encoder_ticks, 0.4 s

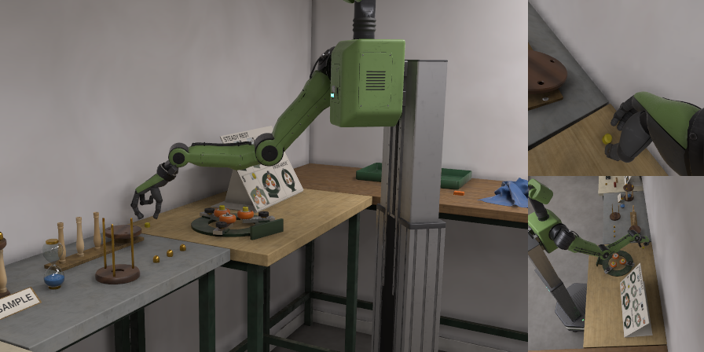R joints 33 10 59 -57 14, 666 -269 41, -1 0 -100, 96 -28 -1, 33, tips 15 22 124, 23 71 125, 6 71 125, -10 40 66. Torso joints 852. Base. Camera 667 1727 537, -19 -97 -18, -98 19 1
2429,2158,2719,1400,2204,33,15,22,124,23,71,125,6,71,125,-10,40,66,852,0,0,2048

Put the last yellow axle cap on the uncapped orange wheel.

2434,2152,2652,1468,2196,33,15,22,124,23,71,125,6,71,125,-10,40,66,852,0,0,2048
